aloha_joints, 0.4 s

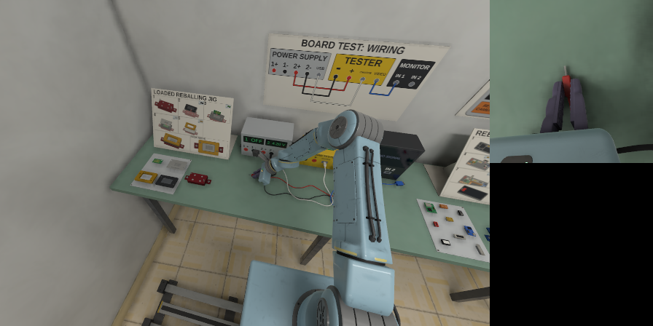R joints 1 64 23 97 -114 -29 -128, 577 261 15, 2 68 -74, 100 -2 0, 10. Torso joints 524. Base. Camera 16 200 748, 64 13 -76, 20 -98 0
[0.026, 1.109, 0.405, 1.694, -1.985, -0.507, -2.236, 0.14, 0.524, 0.000, 0.000, 0.000]

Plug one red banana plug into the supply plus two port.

[0.092, 1.038, 0.512, 1.794, -1.846, -0.320, -2.320, 0.00, 0.524, 0.000, 0.000, 0.000]
